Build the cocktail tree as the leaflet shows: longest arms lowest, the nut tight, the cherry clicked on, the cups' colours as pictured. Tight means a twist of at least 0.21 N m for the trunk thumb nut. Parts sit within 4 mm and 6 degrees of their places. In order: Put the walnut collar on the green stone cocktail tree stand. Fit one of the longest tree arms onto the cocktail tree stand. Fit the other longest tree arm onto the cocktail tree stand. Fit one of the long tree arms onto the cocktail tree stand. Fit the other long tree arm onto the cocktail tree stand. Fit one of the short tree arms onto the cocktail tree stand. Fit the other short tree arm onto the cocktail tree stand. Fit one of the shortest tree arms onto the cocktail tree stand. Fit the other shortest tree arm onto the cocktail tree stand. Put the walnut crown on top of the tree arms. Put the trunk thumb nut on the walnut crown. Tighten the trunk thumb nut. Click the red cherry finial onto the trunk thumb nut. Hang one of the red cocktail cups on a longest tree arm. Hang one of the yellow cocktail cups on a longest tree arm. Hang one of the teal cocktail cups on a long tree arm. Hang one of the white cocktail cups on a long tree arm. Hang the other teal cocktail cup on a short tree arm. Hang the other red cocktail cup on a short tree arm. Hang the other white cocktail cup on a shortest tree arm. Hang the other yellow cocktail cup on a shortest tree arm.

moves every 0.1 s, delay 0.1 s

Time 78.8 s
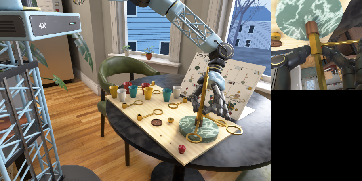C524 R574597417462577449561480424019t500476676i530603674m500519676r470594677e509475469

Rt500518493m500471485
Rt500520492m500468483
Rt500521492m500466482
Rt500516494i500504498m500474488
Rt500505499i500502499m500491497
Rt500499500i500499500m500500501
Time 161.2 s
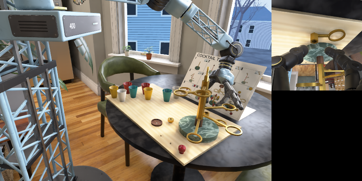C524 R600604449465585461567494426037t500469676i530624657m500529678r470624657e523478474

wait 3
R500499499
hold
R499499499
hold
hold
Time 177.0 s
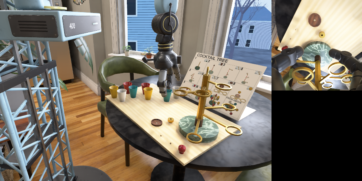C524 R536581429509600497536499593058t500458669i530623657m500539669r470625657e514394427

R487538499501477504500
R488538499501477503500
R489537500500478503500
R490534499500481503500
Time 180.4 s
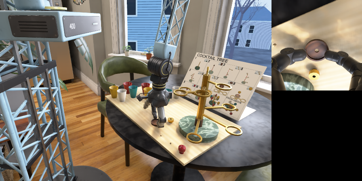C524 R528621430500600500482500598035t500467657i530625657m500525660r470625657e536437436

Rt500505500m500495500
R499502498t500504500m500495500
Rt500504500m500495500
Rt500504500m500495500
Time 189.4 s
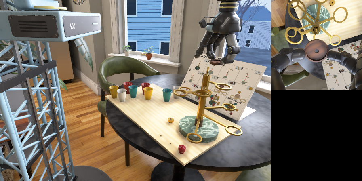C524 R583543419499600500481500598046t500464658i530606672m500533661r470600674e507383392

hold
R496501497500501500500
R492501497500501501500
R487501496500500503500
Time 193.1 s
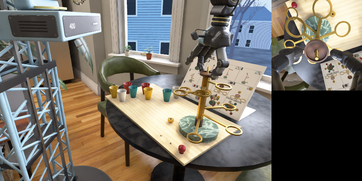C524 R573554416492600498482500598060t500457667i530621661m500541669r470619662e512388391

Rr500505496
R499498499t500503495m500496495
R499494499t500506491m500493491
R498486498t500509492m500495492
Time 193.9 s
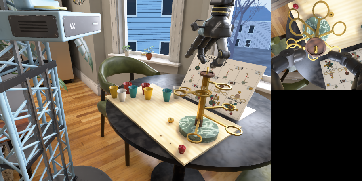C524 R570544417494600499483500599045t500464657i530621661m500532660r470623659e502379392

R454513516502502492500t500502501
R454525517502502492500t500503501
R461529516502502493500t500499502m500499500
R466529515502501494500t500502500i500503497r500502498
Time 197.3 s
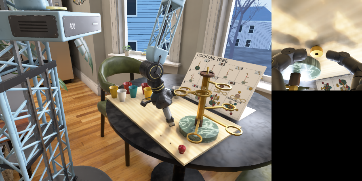C524 R544620432537593505497495600039t500468658i530624657m500530660r470623659e536444443

Rt500505500m500495500
Rt500504500m500495500
Rt500503500m500495500
Rt500503499m500495500
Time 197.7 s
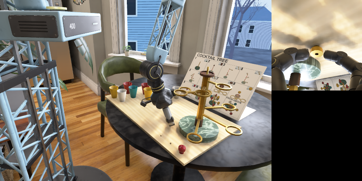C524 R544620432537593505497495600027t500473658i530624657m500523660r470622660e536444443

Rt500503499m500495500
Rt500504499m500500501
Rt500504500m500501500
Rt500501499m500496498
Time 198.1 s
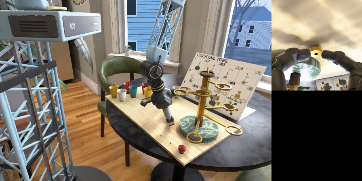C524 R544620432537593505497495600022t500476658i530624657m500521660r470622660e536444443

Rt500504497i500495505m500488494r500499500
Rt500508495i500493506m500481491r500496503
Rt500510495i500493506m500480490r500493505
Rt500512494i500492506r500494504
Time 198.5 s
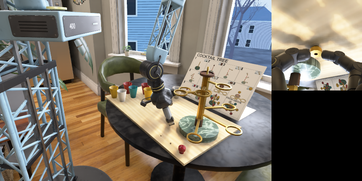C524 R544620432538593505497495600021t500475658i530619662m500520660r470614666e535444443

Ri500492506m500480490r500496503
Ri500492506
Ri500492505r500501499
Ri500492505
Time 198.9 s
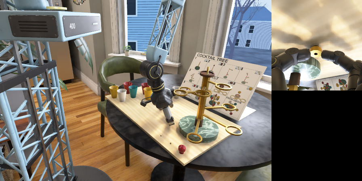C524 R544620432538593505497495600021t500475658i530611668m500519660r470608670e535444443

Ri500493504
Ri500493504
R499500498
R499497498
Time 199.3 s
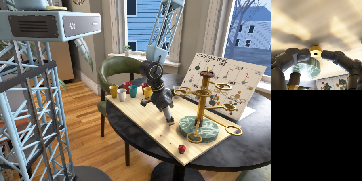C524 R544620432537593506497495600021t500475658i530604672m500519660r470603673e536443442

R496489498t500513493i500494503
R491477499500498500500e488477514
R485466502500493500500e484465513
R479458505500487500500i500497501r500505497e479458516
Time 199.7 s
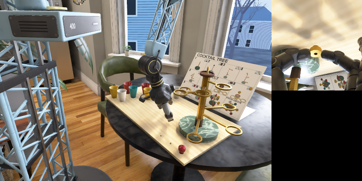C524 R541613433537593507495495600021t500475658i530599675m500519661r470603673e534438442

R477453509500482500500e475452514
R480451511500477500500i500497501e473447508
R487451508500475500500e471445499
R496452501500475500500e470444486
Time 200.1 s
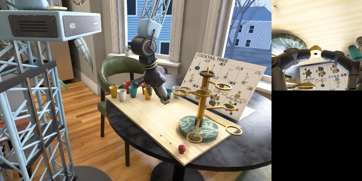C524 R532589438533593518462496593021t500475658i530595676m500519661r470608671e524412439

R504455495501477500500
R511459488501480500500
R515463484501482500500
R516469485500484500500
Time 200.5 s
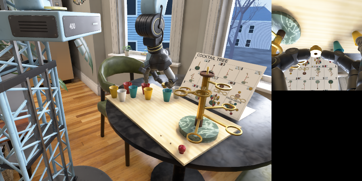C524 R535573436527592527439496579021t500475658i530595676m500519661r470608670e516396426

R516475486500488500500
R515479488500490500500
R514480488501491501500e490489474
R512482488501491501500e492492477
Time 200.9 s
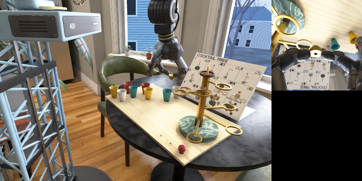C524 R542560431521593531424495565021t500475658i530595676m500519661r470608670e506381405

R511485489500492500500e495497478
R510487490500493500500e498500487
R511487490501493501500e500500503
R510487490501493501500e502501518
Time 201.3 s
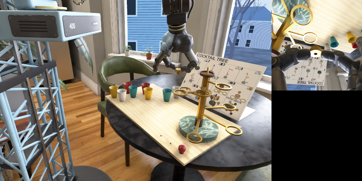C524 R548554427518593533418496557021t500475658i530595676m500519661r470608670e501378396

R512486489500493500500e503501529
R517481487500491499500e503501539
R524477484501488500500
R529476481500485500500
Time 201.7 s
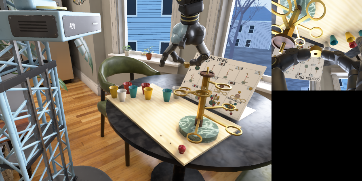C524 R555546423514592535412496547021t500475658i530595676m500519661r470608670e497374399

R534479478500483500500
R534485478500484500500
R527492483500487500500
R516498489500492500500
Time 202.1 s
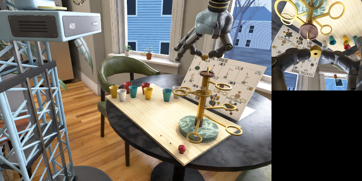C524 R570537416506593537403496525021t500475658i530595676m500519661r470608670e499375402

R506500495
R500500497
hold
hold
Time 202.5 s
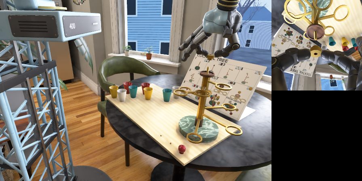C524 R573536415504593538402496520021t500475658i530595676m500519661r470608670e501378402

R499504498
R499507499
R499511499
R498513499
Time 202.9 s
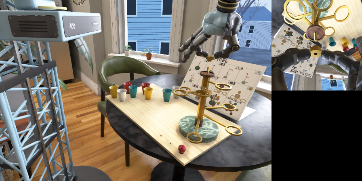C524 R573539415504593537402496520021t500475658i530595676m500519661r470608670e503379402

R498513499
R498512498
R498511498
R499510498
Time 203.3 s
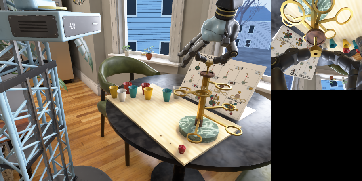C524 R573544415504593538402496520021t500475658i530595676m500519661r470608670e505381401

R498512498
R498517498
R498520498
R498522498
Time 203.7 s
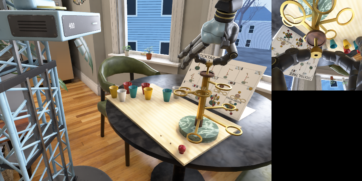C524 R573546415504593537402496520021t500475657i530595676m500520660r470608670e508383401

R499516498
R499506500
hold
hold
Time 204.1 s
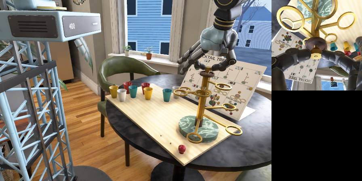C524 R573550414504593538402496521021t500476657i530595676m500520660r470608670e510385399

R499503500t500509496m500484492
R499503500t500503499m500494498
Rt500499500m500500501
Rm500501500
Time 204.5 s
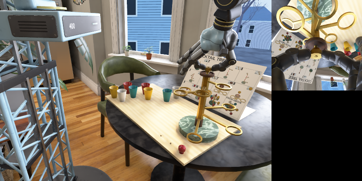C524 R573550414504593538402496521021t500475657i530595676m500520660r470608670e510386399

Rt500498500
R499501500500499500500m500501500
Rt500496500m500503500
Rt500493501i500510495m500508500r500505496
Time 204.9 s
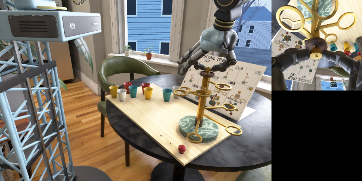C524 R573551415504593538402496520025t500473657i530595676m500522660r470608670e510386400

Rt500495501i500517491m500507500r500511492
Rt500498501i500517490m500504500
Rt500501500i500516489r500508494
Ri500514490r500505496
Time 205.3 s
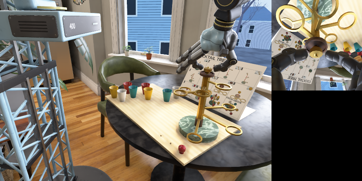C524 R573551415504593537402496520036t500469658i530611667m500528660r470616665e510386400

Ri500511492r500505496
hold
R498501498499500500500i500502498r500505496
R499501498495500501500i500501499r500505495
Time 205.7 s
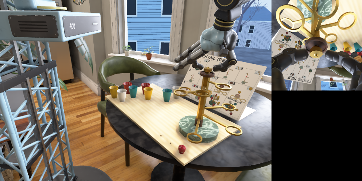C524 R573551415504593537402496520035t500470658i530623658m500528660r470621661e510386400

R500500498490500502500
R500499500487499502500i500503497r500504496
R500499501487499501500
R499500501487500501500
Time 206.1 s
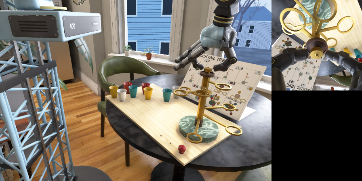C524 R574550415502598522402497520035t500470658i530622659m500528660r470621660e508384413

R499500501486500502500
R499500502486500502500i500504496
R500501502487500501500r500505496
R499501500491500501500
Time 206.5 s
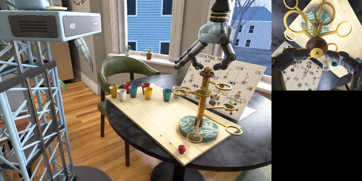C524 R574550416500600505402499520035t500470658i530622659m500528660r470621660e506385426

hold
Rr500501499
hold
Rt500501500i500503498m500498500
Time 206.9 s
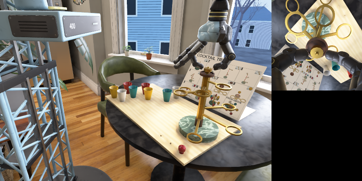C524 R574550416500600500402500520035t500470658i530622659m500528660r470625656e505386434

R498501498t500505500m500495500
R498502497m500495500
Rm500495500
Rt500503500m500495500
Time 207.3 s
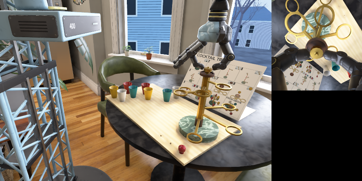C524 R574550416500600500402500520027t500474658i530624657m500524660r470625656e505386434

Rm500495500
Rt500499500m500500499
Rt500501498i500498502m500495497r500497502
R499501498501503500500i500496504r500496504
R499501499500521499500t500503499i500494505m500493498r500495505
R499501498500541499500r500495504e506523541
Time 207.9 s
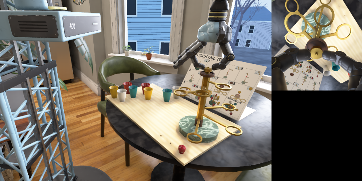C524 R573550416500600500403500525023t500475657i530623659m500521659r470623659e504387436

R500501500500550500500t500502500i500498501r500498502
R501502499500550500500t500502499i500498502
R501502499500549500500t500503499i500497502m500494498r500503497e505530547
R501502498500548500500i500496503r500501499
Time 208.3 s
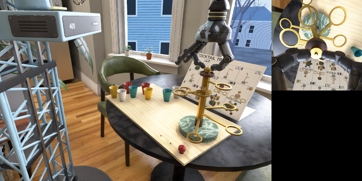C524 R573550416500600500437500577022t500476658i530619662m500520660r470618663e504390445

R501502497499547500500t500503498i500498501m500493497
R501502497499547500500t500504498i500497502m500492496r500501499e504533544
R501502497500547500500m500491496
R501502497500547500500t500506498i500496503m500489496
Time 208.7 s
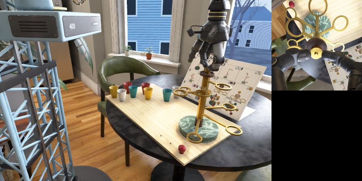C524 R573550416500600500503500600021t500476658i530615665m500520660r470616665e503396455

R501502497499546500500t500506497r500502498
R501502496499545500500i500497502m500488495
R501502496500545500500t500507496i500497502m500487494r500502498e503533533
R501502496500545499500t500508496e502532531
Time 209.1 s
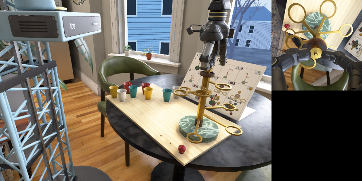C524 R574550416500600500566500575021t500476658i530611667m500520660r470612667e502403465

R500502495500544499500i500497502m500486494r500504497e502533531
R500502495500544500500e502534530
R500502495500544500500t500509496i500497502m500485493r500504497e501534529
R500502495500544500500t500510495i500497502m500484492e501534528
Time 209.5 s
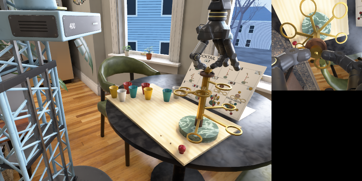C524 R574550416500600500598500519021t500475658i530608669m500520660r470611668e502409472

R499502495500543500500e501533526
R499502495499543500500t500511494i500497501m500483491r500501499e500532524
R499502495499543500500e499533525
R497504494500532500500t500512493i500497501m500482490e500546531
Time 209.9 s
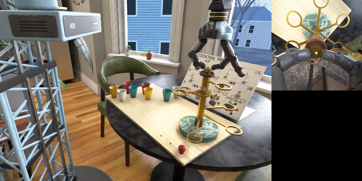C524 R574550416500600500590500456021t500475658i530605671m500519660r470611668e501416478

R496505493500516501500e500563538
R497504494500507501500t500514493i500497502m500481489r500503498e497573541
R499502496500504500500e494577539
R498502495500502499500i500497502m500479488r500502498e493577533
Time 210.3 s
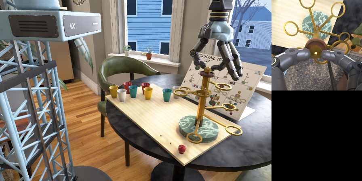C524 R574550416499600500571501430021t500475658i530602672m500519660r470608670e501434489

R498502494500501499500e494574525
R499502495500501500500t500515492i500497501m500478487r500499500e494572519
R499502497
Rt500517491i500497501m500477485e492547510
